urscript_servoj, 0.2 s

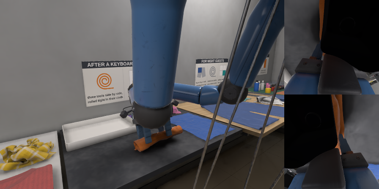R joints -22 10 85 6 -109 -66, 408 -56 57, -27 0 -96, 96 0 -27, 48. L joints -22 9 86 6 -110 -67, 407 61 57, -27 0 -96, -96 0 27, 50. Torso joints 767. Base. Camera -127 381 388, 84 -50 -20, -51 -86 -4
servoj([-0.3920, 0.1731, 1.4897, 0.1063, -1.9109, -1.1520]) # right
rq_move(125) # right
servoj([-0.3796, 0.1650, 1.5008, 0.1076, -1.9134, -1.1701]) # left
rq_move(119) # left
set_torso([0.767])
set_base([0.000, 0.000, 0.0000])

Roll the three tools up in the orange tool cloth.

servoj([-0.3953, 0.1643, 1.4870, 0.1452, -1.9787, -1.1362]) # right
rq_move(133) # right
servoj([-0.3813, 0.1523, 1.5030, 0.1450, -1.9828, -1.1556]) # left
